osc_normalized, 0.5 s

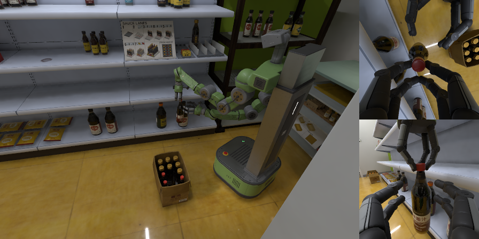R 572 231 554, 91 41 0, 41 -91 0, 64, tips 18 -40 146, 18 40 147, -18 40 146, -18 -40 146. L 642 265 602, -1 0 -100, -69 72 1, 21, tips 19 17 147, 18 -20 146, -18 -5 145, -18 5 145. Base. Camera -497 1189 1489, 61 -51 -60, -62 -78 3

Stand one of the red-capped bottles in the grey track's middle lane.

[0.000, 0.000, 0.000, 0.000, 0.000, 0.000, -0.01, 0.000, 0.000, 0.000, 0.000, 0.000, 0.000, 0.000, 0.000, 0.000, 0.000, 0.000, 0.000, 0.011, -0.012, 0.001, 0.000, 0.000, 0.000, 0.91, 0.000, 0.000, 0.000, 0.000, 0.000, 0.000, 0.000, 0.000, 0.000, 0.000, 0.000, 0.000, 0.000, 0.000, 0.000]
